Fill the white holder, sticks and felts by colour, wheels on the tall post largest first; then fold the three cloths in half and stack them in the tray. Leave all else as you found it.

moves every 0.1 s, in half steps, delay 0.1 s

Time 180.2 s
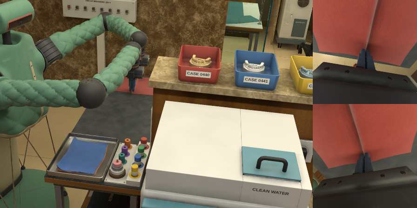C530 R480748724500600500599500484002e444688602 L486748761500600500401500516002e428706872

R496464500 L496464498500498500500
R496458500e499480512 L496460500
R498454498 L496456500
R498454498 L496454500
R498454498500498500500 L498452498
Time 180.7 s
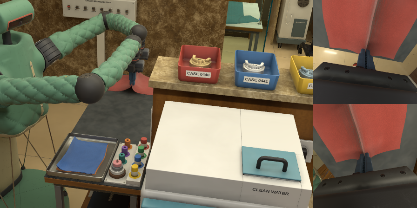C530 R480738724500600500599500485002e443683602 L485738761500600499401500515002e429704872

R498452500 L498452498
R498452500 L498452500
R496452500 L498452500
R496450500 L498450498e508478492
R498452498 L496452498e506474492
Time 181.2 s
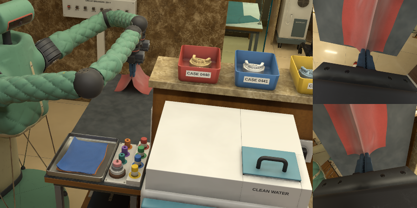C530 R480727724500600500599500485002e442678603 L486727761500600499401500515002e431701871

R498452498 L496450498e506480494
R496452498 L496454498
R496452498e495478510 L498452496
R496452494 L496450494
R495450488 L495450490
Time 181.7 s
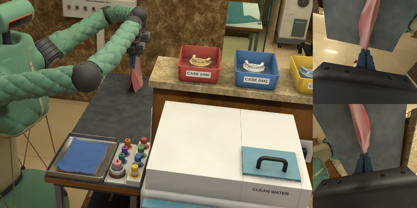C530 R480716723500600500599500485002e441672604 L486715761500600499401500515002e432696869

R495452484 L495452486
R495456480 L493454480
R492464471 L492464471
R490472463 L490472463e517460479
R489482451 L489482449e524456473
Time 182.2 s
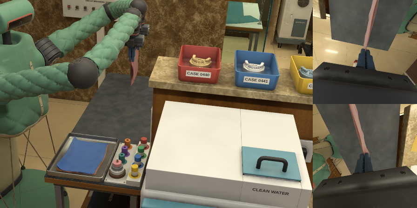C530 R479704718500600500599500485002e438667601 L484704756500600500401500515002e436688865

R487490441 L487488441
R486494431e481508447 L488496431
R484498423e477510441 L486498423
R485498417e474512434 L485498417
R485496415 L483496415
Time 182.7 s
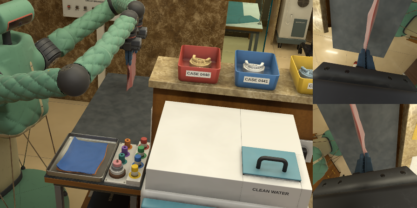C530 R476703701500600500599500486002e432667586 L482702739500600500401500515002e443676856

R483496413 L483496413e542444438
R483498413 L485496413e542448434
R485498411 L485496413e540448430
R485498411 L485498413
R485496411 L483496411
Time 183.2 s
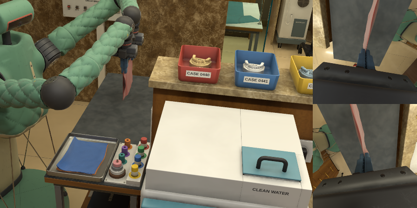C530 R473703678500600500599500485002e422670567 L478702716500600500401500515002e453661841

R483496411e455518437 L483496409e541456418
R483496409e453516437 L483498409e537456416
R483496411e451518439 L483498411e537460414
R483498411 L483496411e537466412
R485498413 L485498413e533468412
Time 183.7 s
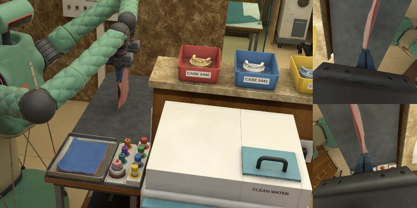C530 R469702655500600501599500485002e409674550 L475702693500600500401500515002e462648820

R485498413 L485498413e529472409
R485496411e439504448 L485496411e529474405
R483496409e429488450 L483496409e527476403
R483494409e431494452 L483496411e525478403
R483498411e440514455 L483498411e523482403
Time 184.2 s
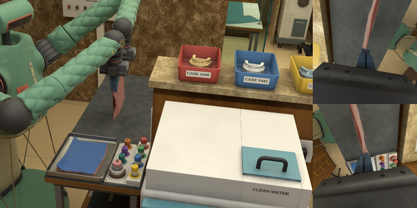C530 R466702632500600500599500485002e393674536 L471702670500600500401500515002e468639798

R485498411e444524457 L485498411e522486401
R485498413e448526461 L485498413e517490403
R485496413e448526465 L485498413e515492403
R485496415e448524467 L485496415e513494403
R485496413e448524469 L485496415e511496402
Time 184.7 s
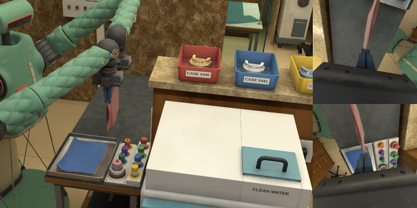C530 R462702609500600501599500485002e376678525 L467702646500600500401500515002e471634774

R485498415e450524471 L485498415e507500404
R485496415e451524475 L485498415e505502402
R487496415e453522477 L487496415e503504404
R487496417e455522479 L487496417e503506404
R487498419e457520482 L487498419e501510406
